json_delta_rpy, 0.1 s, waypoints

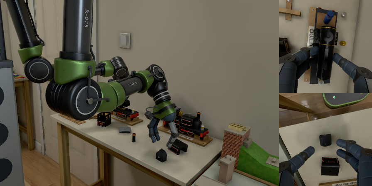R 368 -269 79, 0 0 -100, 11 99 0, 44, tips 0 -31 145, 12 30 147, -12 30 146. L 572 134 100, 14 29 -95, 99 1 15, 25, tips 0 22 145, 12 -20 146, -12 -21 146. Base. Camera -269 -682 452, 74 62 -25, 65 -76 4

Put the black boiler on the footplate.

{"right": {"position": {"x": 0.4, "y": -0.9, "z": 0.2}, "thumb": {"thumb_x": 0.0, "thumb_y": 0.6, "thumb_z": 0.0}, "index": {"index_x": 0.0, "index_y": -0.7, "index_z": -0.1}, "middle": {"middle_x": 0.0, "middle_y": -0.4, "middle_z": -0.1}}, "left": {"position": {"x": -1.1, "y": -0.4, "z": -3.1}, "grip": 0.08, "thumb": {"thumb_x": 0.0, "thumb_y": -11.5, "thumb_z": -3.4}, "index": {"index_x": 0.0, "index_y": 9.4, "index_z": -2.8}, "middle": {"middle_x": 0.0, "middle_y": 9.6, "middle_z": -2.5}}, "base": {"forward": 0.1, "left": 0.2, "turn_left": 0.0}}
